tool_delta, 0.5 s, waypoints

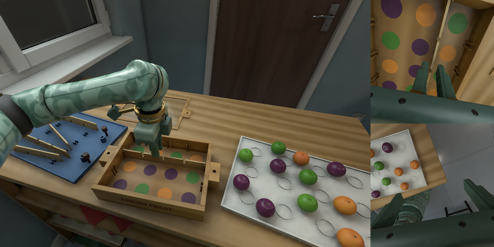R 530 153 124, 0 100 0, 90 0 -44, 110. L -79 385 329, 0 100 0, 20 0 98, 16. Base. Head 26 41. Camera 455, 0 66 75, 100 0 0

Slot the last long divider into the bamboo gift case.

R500500500 L571498442500500500503 B500500500
